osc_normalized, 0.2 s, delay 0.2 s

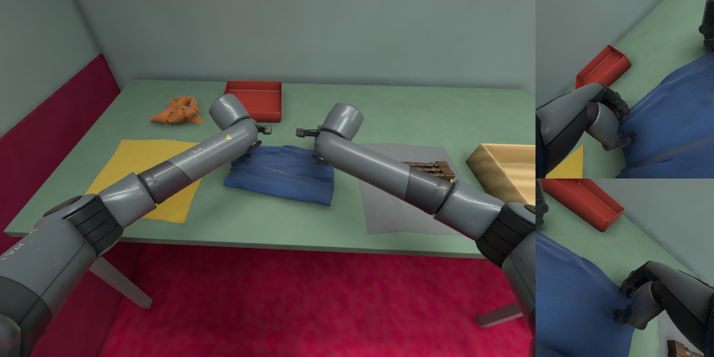R 685 -159 16, 1 1 -100, 99 -14 1, 32, tips 17 23 123, 26 71 125, 6 71 125, -15 71 121. L 712 58 16, 0 -1 -100, -99 12 0, 32, tips 17 -22 123, 26 -71 124, 6 -71 124, -15 -71 121. Base. Head 0 49. Camera 126 0 537, 66 0 -75, 0 -100 0

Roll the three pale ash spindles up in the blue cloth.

[-0.002, 0.006, -0.001, 0.006, -0.008, 0.002, 0.39, 0.001, 0.020, 0.000, 0.000, -0.007, 0.000, 0.000, -0.009, -0.002, -0.002, -0.032, 0.000, -0.003, 0.004, -0.003, 0.000, 0.000, 0.000, 0.32, 0.000, 0.000, 0.000, 0.000, 0.000, 0.000, 0.000, 0.000, 0.000, 0.000, 0.000, 0.000, 0.000, 0.000, 0.000, 0.000, 0.000]
